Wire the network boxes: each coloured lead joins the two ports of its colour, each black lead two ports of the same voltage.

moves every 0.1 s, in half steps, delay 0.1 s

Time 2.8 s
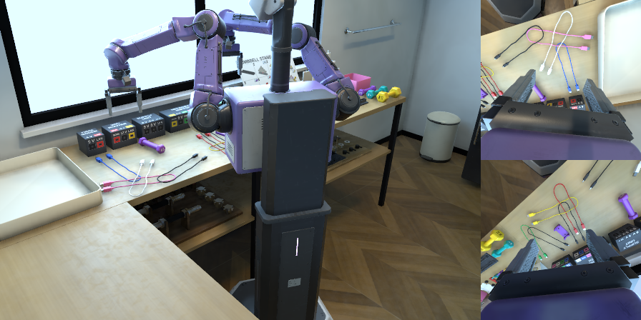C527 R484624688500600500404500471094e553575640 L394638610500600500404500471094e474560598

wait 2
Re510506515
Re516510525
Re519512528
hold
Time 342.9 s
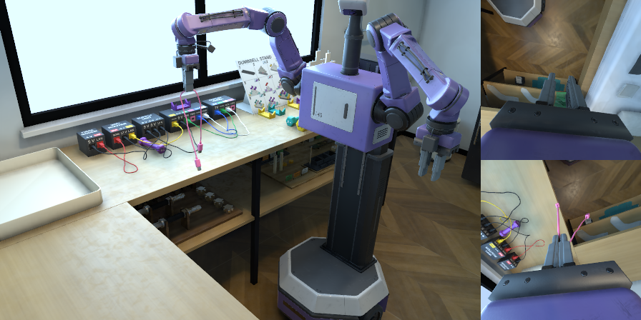C527 R452617611500600500550500413003e526563651 L624638494500600500565500424024e606559573

R494516600500578500500
R494516607500582500500
R494514607500584500500
R494516607503586501500
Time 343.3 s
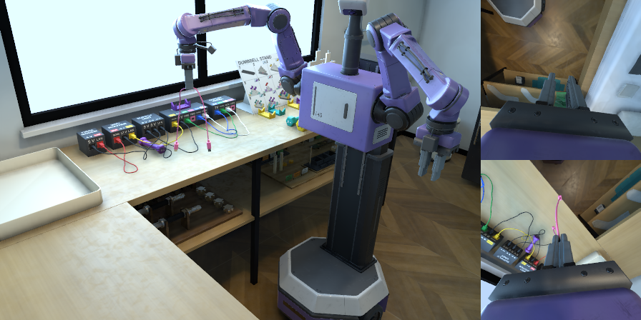C527 R451619627500600499509499400003e530560655 L624638494500600500565500424024e606559572

R494522607503586501500
R495534601503580501500
R494560578500564500500e496504491
R491586549500542500500
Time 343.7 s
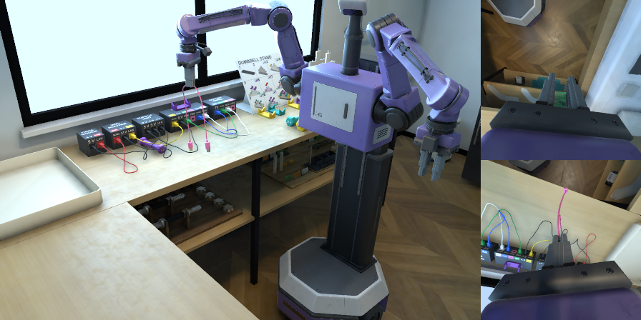C527 R450623645500600500458500409003e532559657 L624638494500600500565500424024e606559572

R485604510498522501500
R473604477498508504500
R455588443494502506500
R439570418491500508500
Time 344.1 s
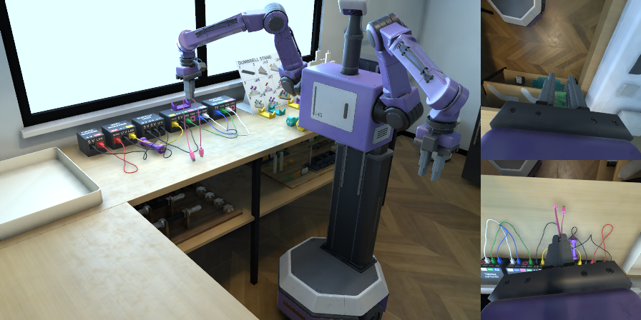C527 R447639650500600499441499419003e528561653 L624638494500600500565500424024e606559573

R425554401488500510500
R421548394486498512500
R420548392484498513500
R422554396484498513500
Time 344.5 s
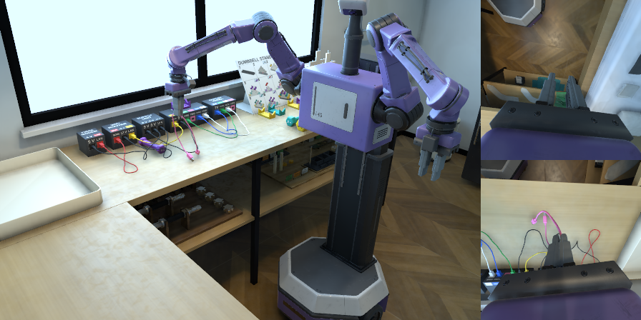C527 R436651635495600494441492420003e517569648 L624638494500600500565500424024e606559573

R426566402488500510500
R434580410488500508500e442584466
R444596422492500505500
R454608437493500504500
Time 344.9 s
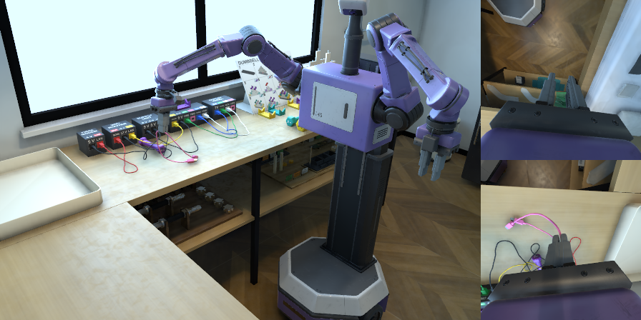C527 R423662617490599487442483421003e506581643 L624638494500600500565500424024e606559573

R463618450
R470624458
R474622464
R477616469
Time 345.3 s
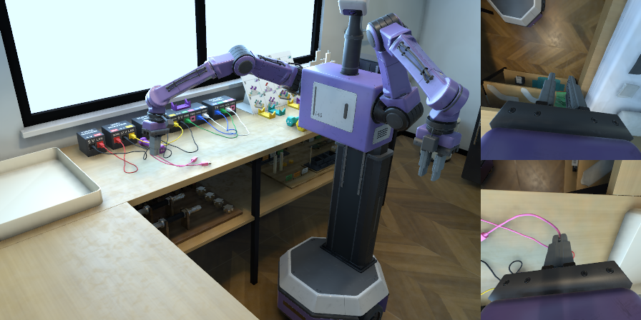C527 R416682608488598484442480421003e498599639 L624638494500600500565500424024e606559573

R482592476
R486568483
R493536490
hold
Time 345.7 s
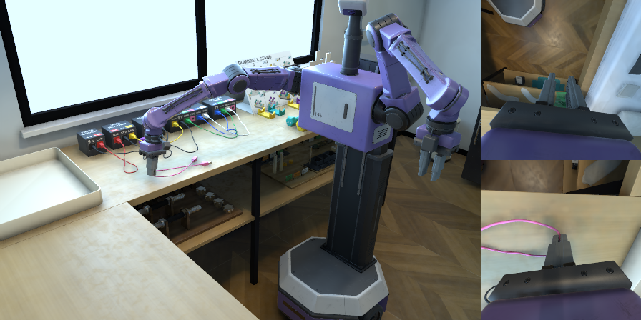C527 R413700603488598484442480421003e493615638 L624638494500600500565500424024e606559573

hold
hold
hold
R499498498500500500529
hold
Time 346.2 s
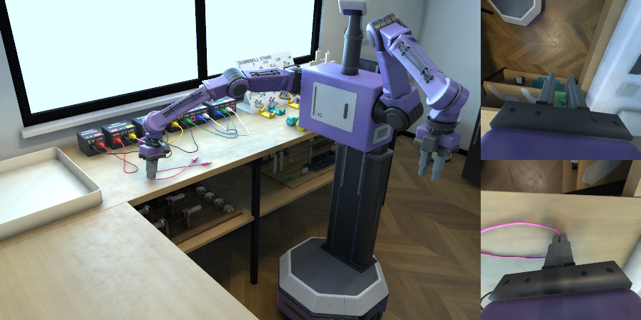C527 R413702602488598484442480421003e492617639 L624638494500600500565500424024e606559573

R500500500
hold
R501498502
R500482500
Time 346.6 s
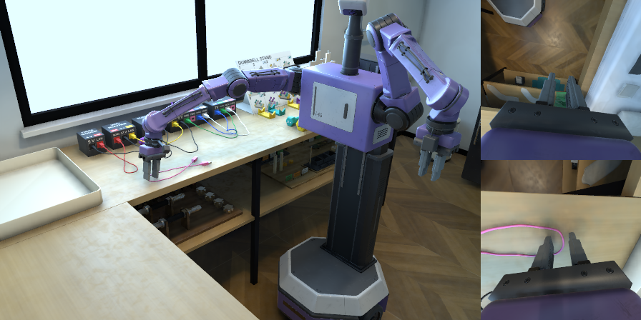C527 R412702602488598484442480421032e492617639 L624638494500600500565500424024e606559573

R500462500
R505436504501504502500
R514420515502510499500
R534428537505532497500
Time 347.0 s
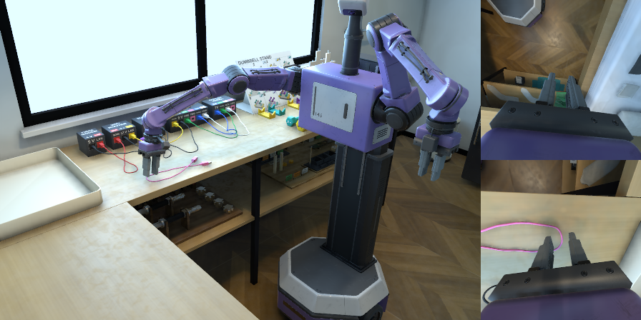C527 R412697603488598484442480421032e493613638 L624638494500600500565500424024e606559573

R556448566508554495500e556402475
R574472588512572492500e566408469
R582484597511578491500e566424469
R586490599510580489500
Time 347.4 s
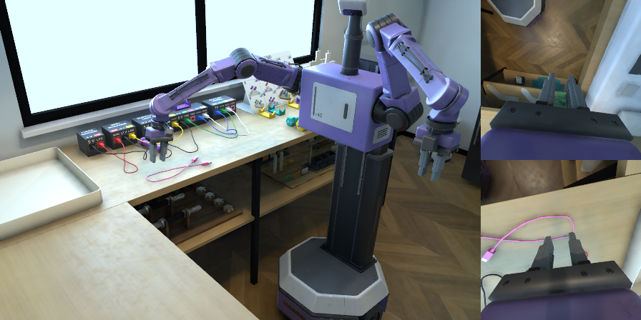C527 R420686612486599491423484439032e502596635 L624638494500600500565500424024e606559573

R586494599508582487500
R585494597507582486500
R586496594506580484500
R583508589505576485500
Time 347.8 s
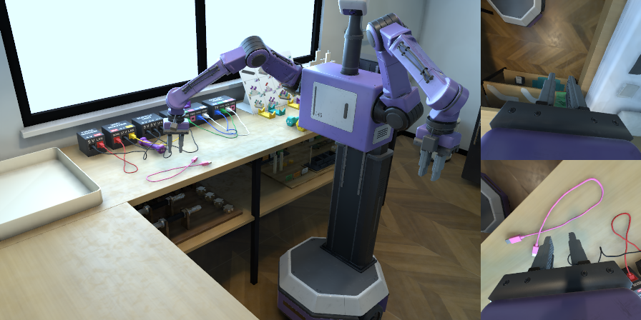C527 R435685629491600501402491482032e511586632 L624638494500600500565500424024e606559573

R577524581503570486500
R553540556501550490500
R527544530501526494500e491516494
R509532511
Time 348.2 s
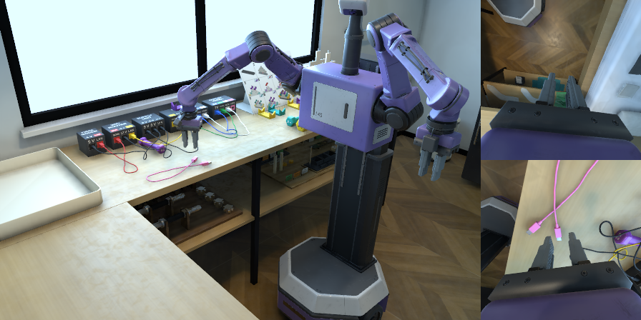C527 R448687644500600505403499524032e514582633 L624638494500600500565500424024e606559573

R502518503502502499500
R500504500
hold
hold
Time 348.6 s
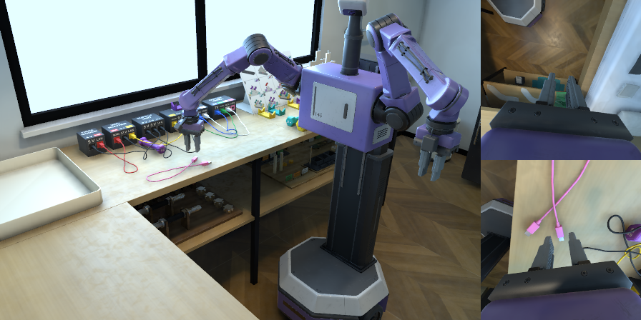C527 R449692645502600505404500528032e513585632 L624638494500600500565500424024e606559573

R501512497
R501526494500498500500
R503542493
R504550495500498500500
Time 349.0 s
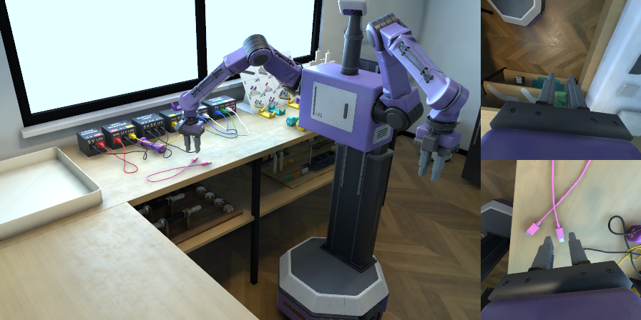C527 R449693645501600505404500528032e513586631 L624638494500600500565500424024e606559573

R503550498
R502542499
R500524500
R500510500
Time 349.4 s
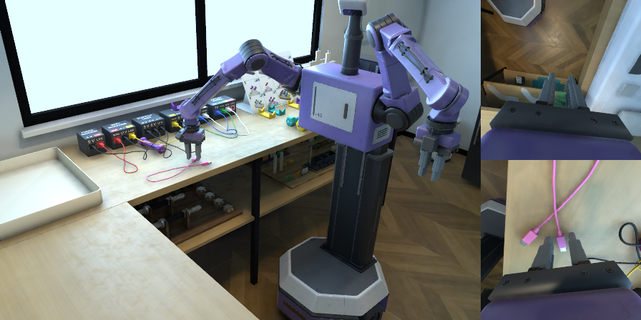C527 R449702644502600505404500527032e509590631 L624638494500600500565500424024e606559573

hold
hold
R500500500500500500468
hold
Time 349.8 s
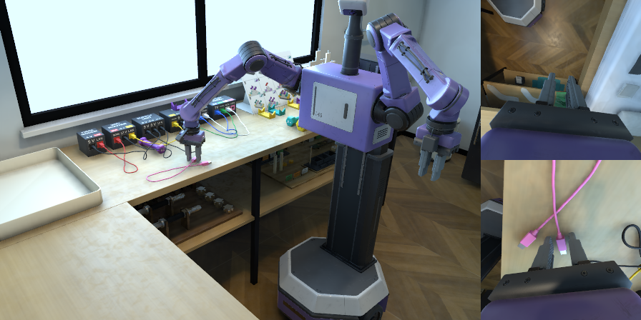C527 R449703644501600505404500527032e509591631 L624638494500600500565500424024e606559573

hold
hold
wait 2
R500486500
R501472497500502500500
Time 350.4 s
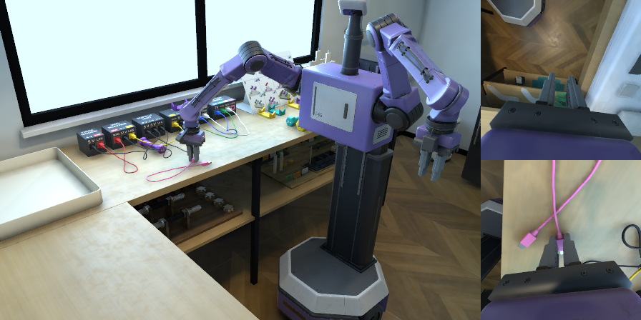C527 R449703644502600505404500527015e509591631 L624638494500600500565500424024e606559573

R500458486500512500500
R500458471500526500500
R499470455500538500500
R498484446500546500500
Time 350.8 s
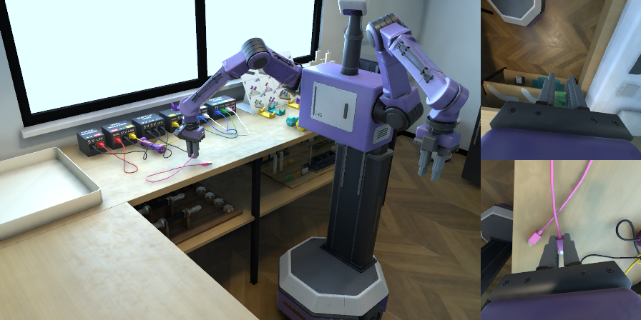C527 R449697641502600505407500536015e512588630 L624638494500600500565500424024e606559573

R499496441500548500500
R497500440498550501500
R498502442498550501500
R499504443498548501500e509522477
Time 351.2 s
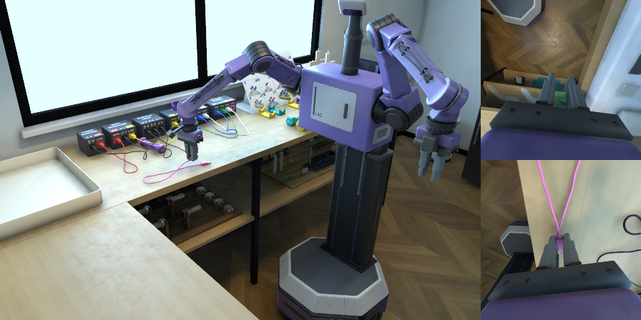C527 R449695631503600504421500561015e515590626 L624638494500600500565500424024e606559573

R500518452498540501500e503528479
R500532467500528500500e496530483
R500540481500516500500e489530490
R500536493e489522495
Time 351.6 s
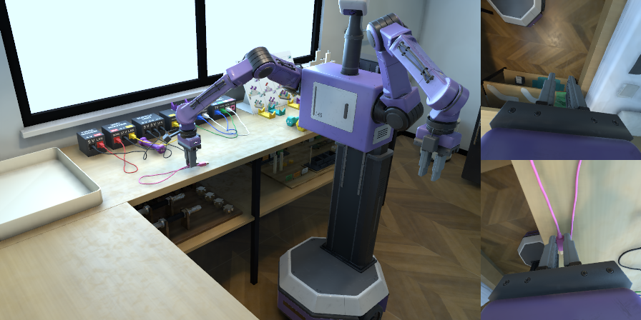C527 R449699623504600503437500578015e516594623 L624638494500600500565500424024e606559573

R499522498e493514497
hold
R500502500
hold
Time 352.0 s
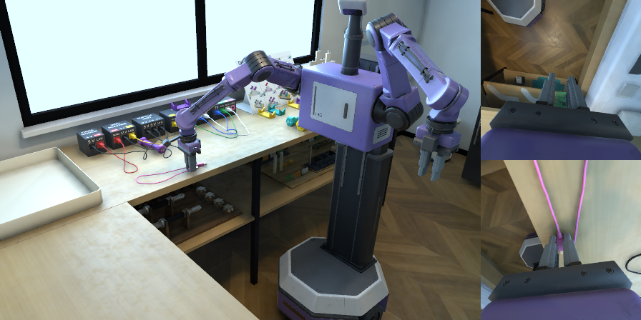C527 R449703622504600503438500579015e514597622 L624638494500600500565500424024e606559572

hold
hold
R501498502500500500513
hold
hold
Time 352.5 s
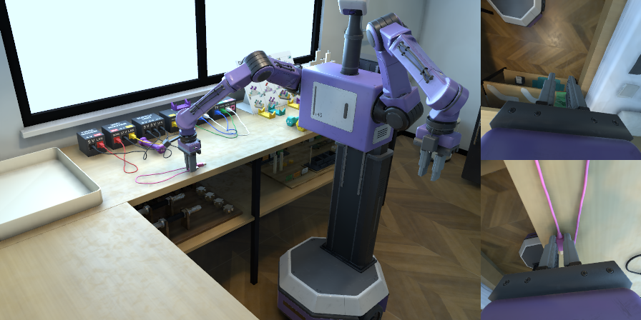C527 R449703622504600503438500579026e514597622 L624638494500600500565500424024e606559572

R500500500
R500494500
R500480500
R503460505500504500500
R517440518500510500500
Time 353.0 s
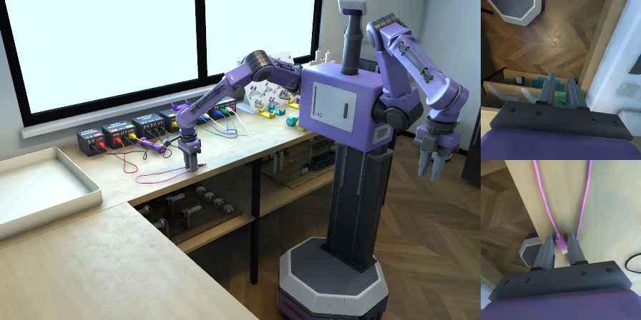C527 R449702622504600503438500579028e515597622 L624638494500600500565500424024e606559572

R532438534500518500500e526438521
R548458552499526498500e529440522
R556482559499530498500e523450521
R551498555501526497500e516462521
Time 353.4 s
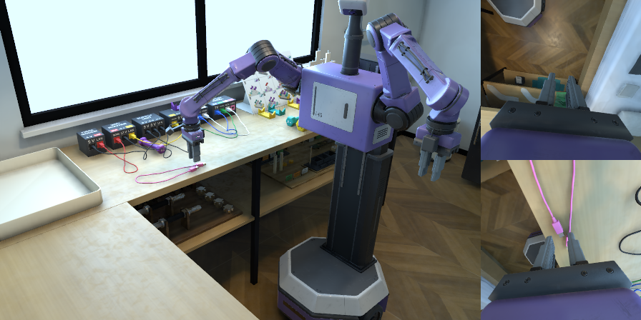C527 R454692627503600502446500584028e519587625 L624638494500600500565500424024e606559572

R535500539502520499500e507470522
R520500520
R510500508
hold
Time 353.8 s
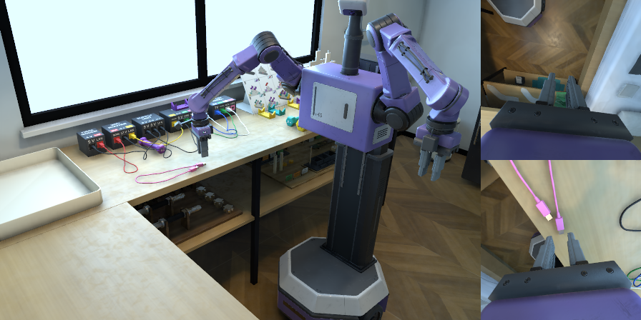C527 R461692635504600502458500591028e521582628 L624638494500600500565500424024e606559573

hold
hold
R491514497500502500494
R484528494500504500500
R482544495
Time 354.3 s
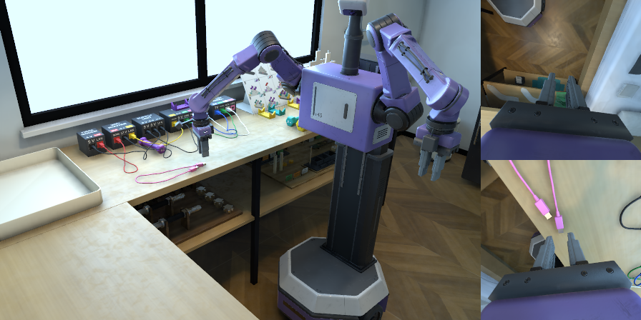C527 R461692635505600502458500591022e521582628 L624638494500600500565500424024e606559573

R488550496
R494548499
R496540498
R493526497
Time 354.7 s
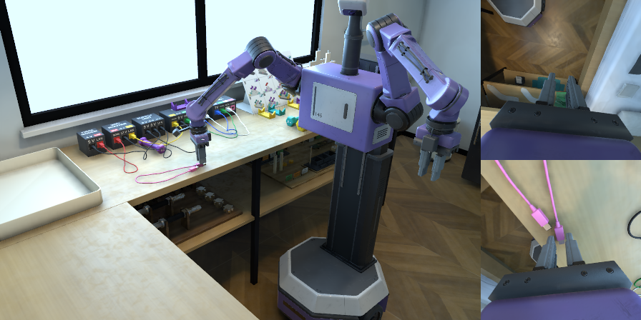C527 R458700635505600502459500591022e516587627 L624638494500600500565500424024e606559573

R487512494
R483500492
R483496492
R487496494
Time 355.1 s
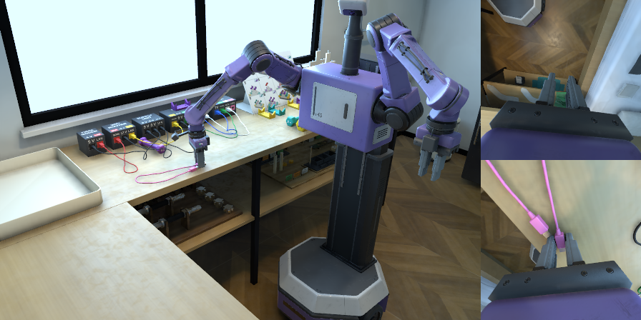C527 R457704634505600502459500591022e514590627 L624638494500600500565500424024e606559573

hold
hold
hold
R500500500500500500478
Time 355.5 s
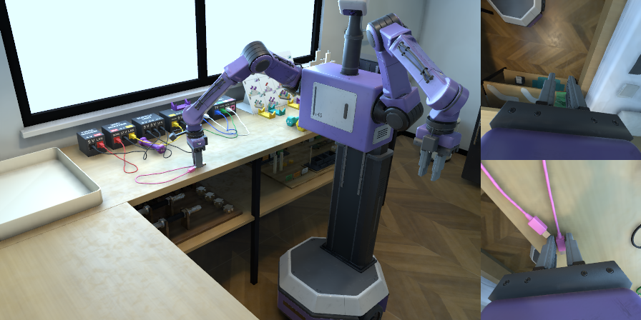C527 R455703633505600502459500591022e513590627 L624638494500600500565500424024e606559573

hold
hold
hold
hold
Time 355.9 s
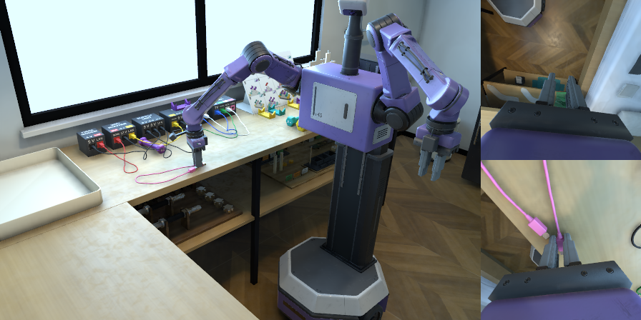C527 R455703633505600502459500591015e513590627 L624638494500600500565500424024e606559573

hold
R500482500
R500462500
R500426500
R502400503
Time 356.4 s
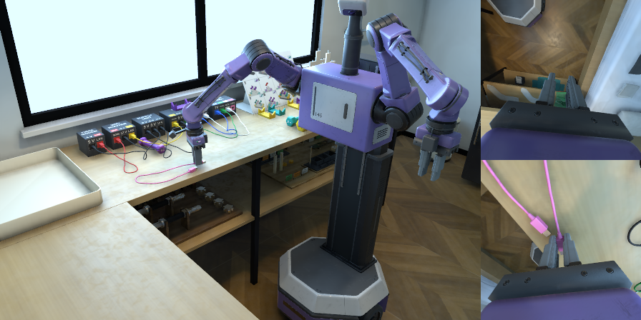C527 R455699633505600502459500591015e514589628 L624638494500600500565500424024e606559573

R504382514500494500500e548442514
R505384530499482498500e545442521
R508414564501460497500e527448535
R510452596501438497500e507454548
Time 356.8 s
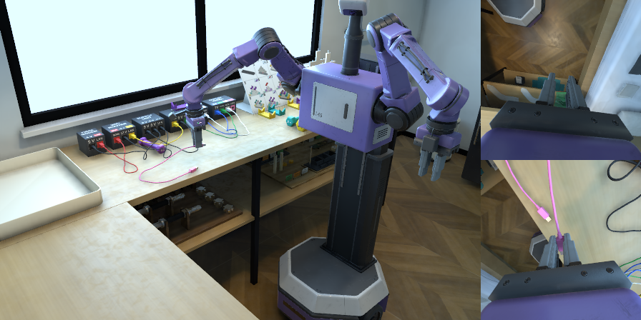C527 R455680636504600502454500589015e522579630 L624638494500600500565500424024e606559573

R513490623502424499500
R515508629500420500500
R517516632500420500500
R520516628500424500500
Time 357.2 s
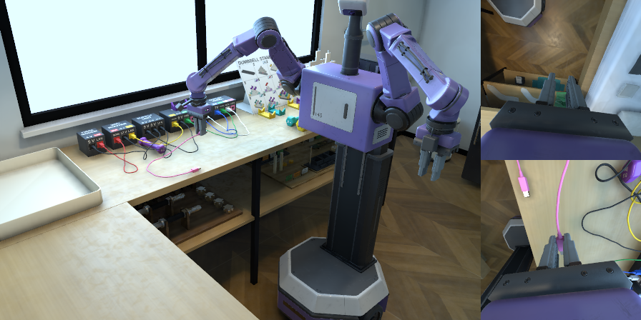C527 R457677656503600504420500560015e521572640 L624638494500600500565500424024e606559573

R525514629500432500500
R527510628501440502500
R531506628501448502500
R536502627503454501500
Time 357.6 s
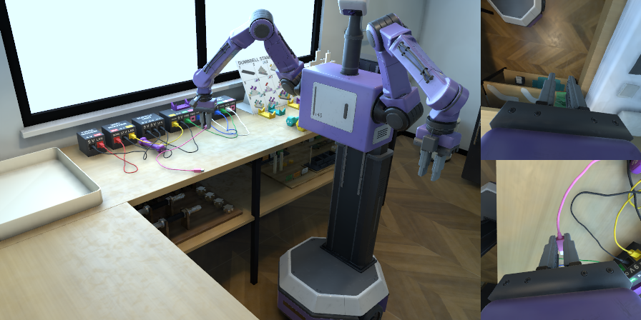C527 R461679679501600504403500523015e517567654 L624638494500600500565500424024e606559572

R540500627502458499500
R543498625502458499500
R543496625500458500500e511488579
R545494623500456500500e507494562
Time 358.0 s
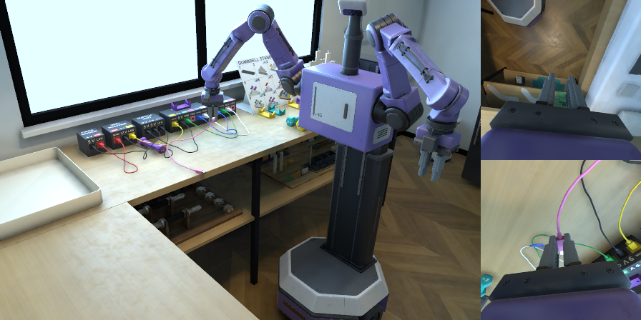C527 R467679701500600504400500497015e517563670 L624638494500600500565500424024e606559572

R546492625502454499500e502500547
R545492623503454501500e496504538
R545492623503454501500e492508539
R545492623503452501500e489512541
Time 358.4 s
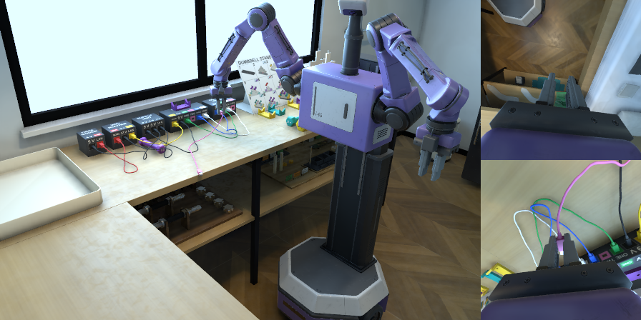C527 R475679723499600504405500469015e518563680 L624638494500600500565500424024e606559573

R546490625502452499500e486516545
R546490625500454500500e482520545
R546488625500460500500e477526546
R545488623503470501500e471532543
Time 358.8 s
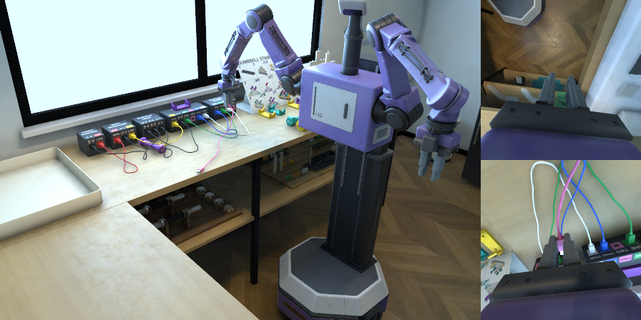C527 R483677745498600503417500444015e516565689 L624638494500600500565500424024e606559572

R541496617503480501500e462542544
R534510607e455554544
R521538579e448562541
R507562551502498499500e450566533
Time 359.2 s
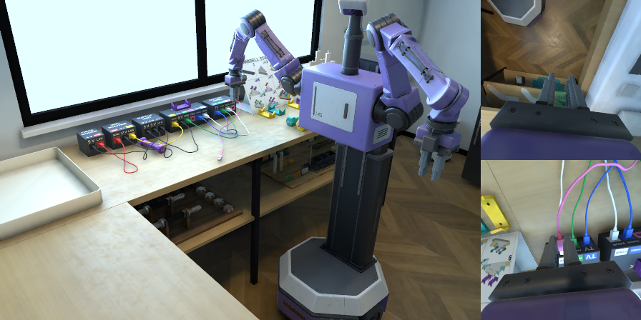C527 R489677765497600503424500435015e510572697 L624638494500600500565500424024e606559572

R498568523e462554525
R497558509e478538521
R498534504e492518513
Re497508507
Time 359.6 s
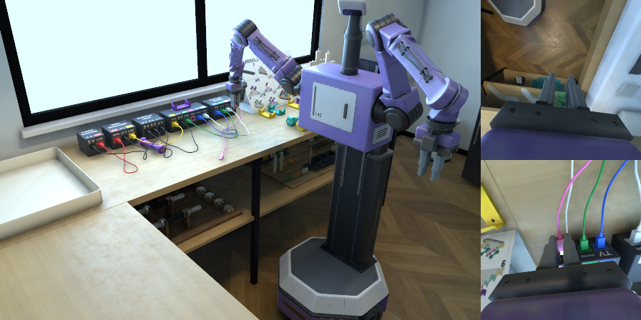C527 R489688770498600504425501434015e502582702 L624638494500600500565500424024e606559573

hold
hold
hold
R492508496
R487518494
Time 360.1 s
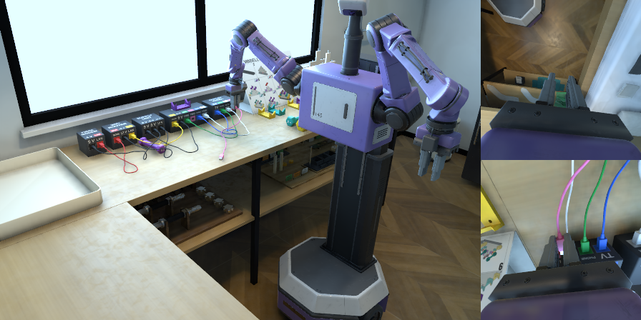C527 R489689770497600504425500434015e502583703 L624638494500600500565500424024e606559573

R478524495498500501500
R476524499
R473524506
R473524513
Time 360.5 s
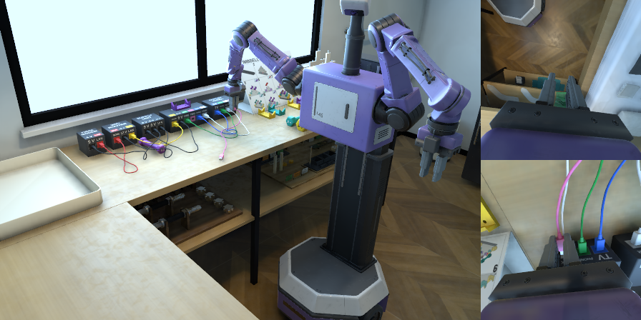C527 R487691770497600504424500435015e501584703 L625639494500600501565501424024e606559573

R469524523498500501500
R468526528
R468526531501500502500
R467524534502500503500
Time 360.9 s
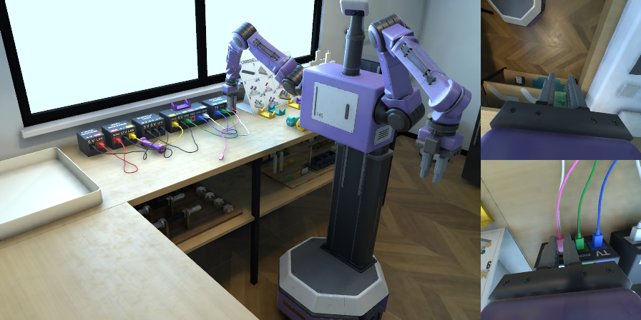C527 R485691771497600503425500434015e501586705 L625639493500600501565501424024e606559573

R465524535
hold
R470522527
R480520518
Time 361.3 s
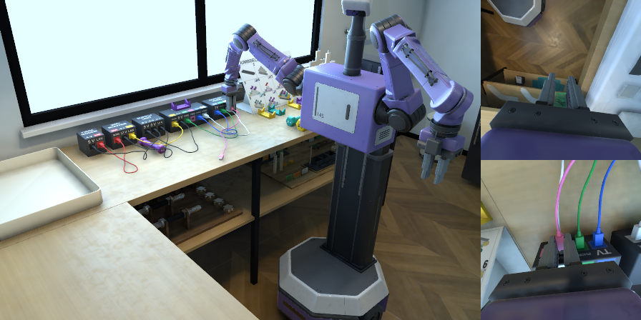C527 R484691772498600502425500434016e500588707 L626639493500600501565501424024e606559573

R486518512502502503500
R488518508
R490518507
hold
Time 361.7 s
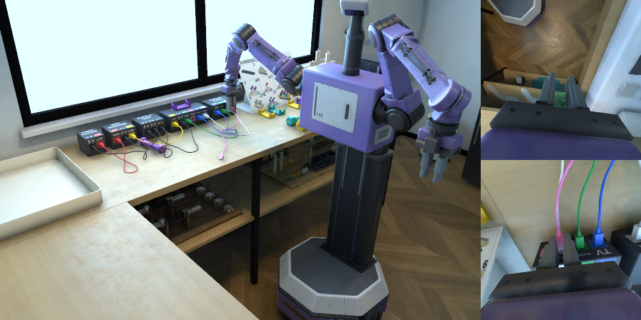C527 R484691772498600503424500434015e500587706 L625639494500600501565501424024e606559573

R490518507501500502500
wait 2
R486518512
R482520517498500501500
R478522524497500499500
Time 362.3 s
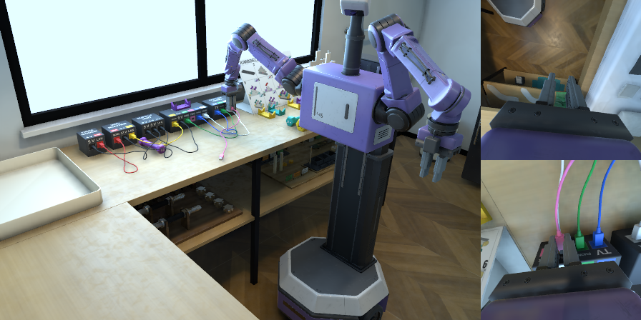C527 R484691772498600503425500434015e500587706 L625639494500600501565501424024e606559573

R472522530497502499500
R466524536499502498500
R461524540500500500500
R463524539
